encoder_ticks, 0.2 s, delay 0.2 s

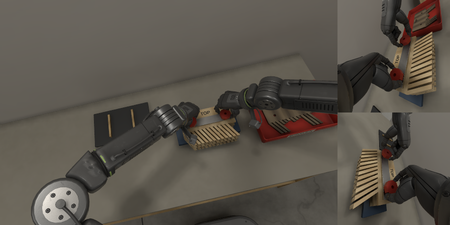R joints 114 31 -127 96 109 -30 1, 557 -63 120, 0 -2 -100, 59 81 -1, 19, tips 13 18 104, 13 61 105, 5 37 54, -8 34 48, -18 34 44. L joints 110 33 -120 99 91 -35 22, 556 58 121, -1 1 -100, -70 72 2, 17, tips 14 -18 104, 15 -60 105, 5 -36 55, -8 -34 50, -18 -34 45. Torso joints 672. Base. Camera 268 114 814, 44 2 -90, -19 -97 -11
3348,2402,609,3144,3284,1711,2056,19,13,18,104,13,61,105,5,37,54,-8,34,48,-18,34,44,3303,2423,687,3175,3080,1645,2301,17,14,-18,104,15,-60,105,5,-36,55,-8,-34,50,-18,-34,45,672,0,0,2048

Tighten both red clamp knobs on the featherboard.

3401,2320,580,3253,2816,1493,3039,3,14,29,102,14,50,103,5,38,54,-8,36,47,-18,35,43,3110,2389,933,2912,3471,1342,1390,3,14,-23,103,13,-55,104,5,-37,53,-8,-35,48,-18,-35,43,673,0,0,2048
